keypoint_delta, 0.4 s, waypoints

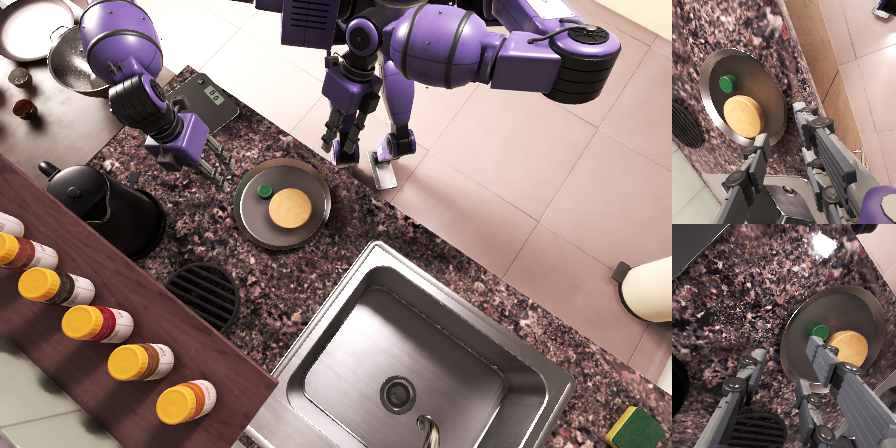R -267 855 378, 24 96 -10, 95 -26 -16, 42. L -4 845 452, -25 89 -38, 68 44 59, 34. Camera 1888, 0 96 29, 100 0 0

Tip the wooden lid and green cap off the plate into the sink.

R500558520555490493511487485 L464577533448469454491459461
